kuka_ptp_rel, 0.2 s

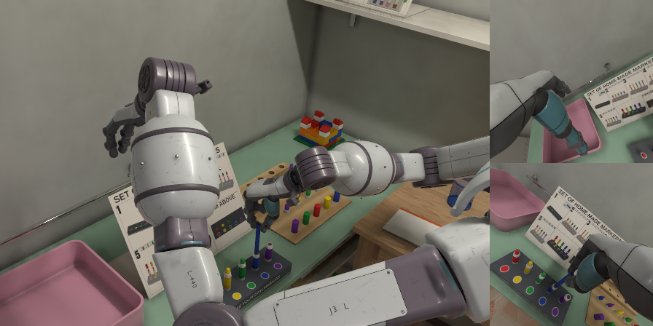R joints 57 26 -63 115 17 -90 60, 617 45 201, 4 0 -100, 99 12 4, 0, tips 21 45 153, 24 72 155, 9 56 79. L joints 67 44 -28 103 47 -96 29, 752 316 465, 0 0 -100, -100 0 0, 119, tips 22 14 152, 30 -130 154, 6 -130 154. Torso joints 541. Base. Camera 22 889 1050, 52 -67 -54, -77 -64 6

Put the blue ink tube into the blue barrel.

R: PTP_REL {A1 -0.48, A2 0.14, A3 -0.19, A4 -0.21, A5 -0.47, A6 0.58, A7 0.06}
